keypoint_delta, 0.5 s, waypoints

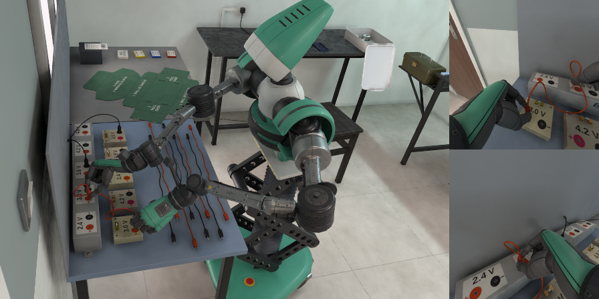R -301 868 931, -42 80 -44, -83 -13 54, 2, tips 16 34 124, 16 58 125, 7 44 66, -10 42 59, -22 40 53. L -152 902 857, -53 80 29, 55 6 83, 2, tips 15 -34 124, 16 -57 125, 7 -44 67, -9 -41 60, -21 -40 54. Base. Camera 972, 7 58 81, 99 -12 0

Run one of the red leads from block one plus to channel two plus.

R478502526497499502504500497t501505499i500496499m500500500r500500500l500500500 L499500501499500495503500503t501496499i501504499m500500500r500500500l500500500 B500500500
